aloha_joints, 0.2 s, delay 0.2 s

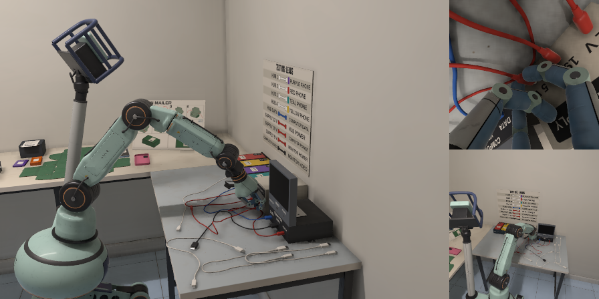R joints 16 21 90 24 32 -41, 624 -131 23, 47 4 -88, 87 13 47, 18, tips 0 28 102, 12 0 136, -10 -3 135. Torso joints 74. Base. Camera 170 -1495 710, 22 93 -30, 97 -24 -2
[0.279, 0.369, 1.566, 0.426, 0.551, -0.714, 0.13, 0.000, 0.028, 0.102, 0.012, 0.000, 0.136, -0.010, -0.003, 0.135, 0.074, 0.000, 0.000, 0.000]

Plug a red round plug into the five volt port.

[0.280, 0.369, 1.580, 0.486, 0.502, -0.772, 0.02, 0.000, 0.028, 0.102, 0.001, 0.000, 0.131, 0.002, -0.001, 0.129, 0.074, 0.000, 0.000, 0.000]
